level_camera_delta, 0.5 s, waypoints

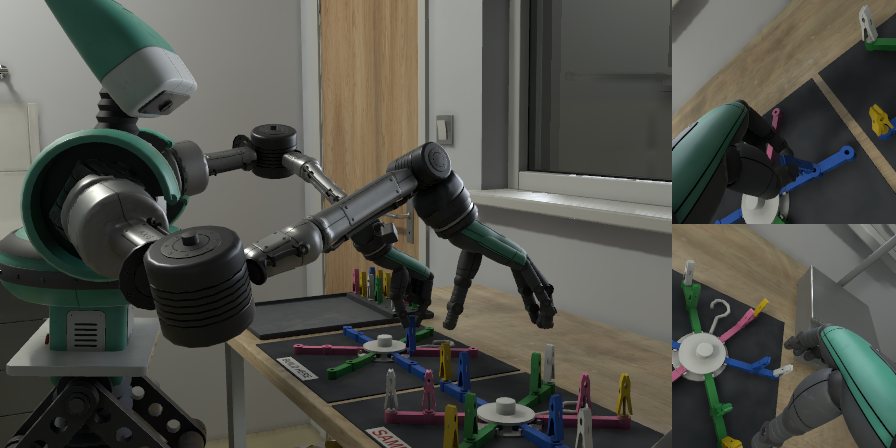R 200 254 995, 0 100 0, 99 0 14, 96, tips 15 -12 123, 21 106 124, 4 106 125, -13 107 122, -28 104 102. L 126 344 1349, 0 100 0, -92 0 -39, 0, tips 15 -35 124, 16 -56 126, 6 -45 63, -10 -42 56, -22 -42 51. Base. Camera 441, 0 13 99, 100 2 0

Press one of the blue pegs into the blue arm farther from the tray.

R500500500500500500500 L502502500501493499499t505469486i506530484m500500500r500499500l500500500 B500500500
